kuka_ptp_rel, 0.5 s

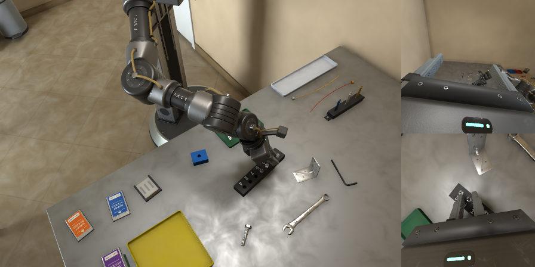R joints 37 59 -30 71 -65 -11 -127, 576 -536 38, 44 21 -87, 44 -90 1, 20. L joints 141 6 -95 136 -58 -52 5, 423 -103 547, 70 -72 -7, -72 -69 -3, 110. Torso joints 777. Camera 637 -1060 862, -30 52 -80, 92 38 -9

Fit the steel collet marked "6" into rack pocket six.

R: PTP_REL {A1 2.46, A2 4.71, A3 2.05, A4 7.02, A5 -6.61, A6 1.20, A7 6.90}
R: GRIP(60.0)
L: PTP_REL {A1 0.07, A2 -0.04, A3 -0.01, A4 0.02, A5 -0.04, A6 0.01, A7 0.11}
